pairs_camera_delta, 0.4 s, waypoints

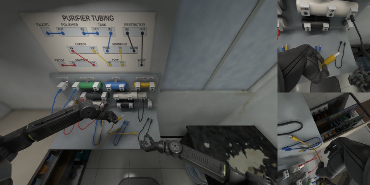R 21 290 591, -68 -52 52, -63 78 -4, 14, tips 14 20 90, 14 59 91, 5 36 62, -8 34 56, -18 33 50. L -124 180 562, 69 71 16, 10 13 -99, 0, tips 15 -33 89, 16 -46 91, 6 -37 54, -8 -34 49, -18 -34 44. Base. Head 0 44. Camera 746, 0 -72 -69

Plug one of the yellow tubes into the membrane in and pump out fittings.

R: position x=-47 y=+13 z=-27 rotation rx=-24.6 ry=+6.8 rz=+16.3 grip=-1 thumb thumb_x=+0 thumb_y=-1 thumb_z=+0 index index_x=+0 index_y=+0 index_z=+0 middle middle_x=+0 middle_y=+0 middle_z=+0 ring ring_x=+0 ring_y=+0 ring_z=+0 little little_x=+1 little_y=+0 little_z=+0 | L: position x=+3 y=-73 z=-36 rotation rx=-19.1 ry=-11.6 rz=-22.3 grip=+1 thumb thumb_x=+5 thumb_y=-27 thumb_z=-22 index index_x=+7 index_y=+28 index_z=-25 middle middle_x=+0 middle_y=-1 middle_z=-1 ring ring_x=-1 ring_y=-2 ring_z=-2 little little_x=+0 little_y=+0 little_z=-1 | base forward=+0 left=+0 turn_left=+0.0 | head pan=-0.1 tilt=+0.0
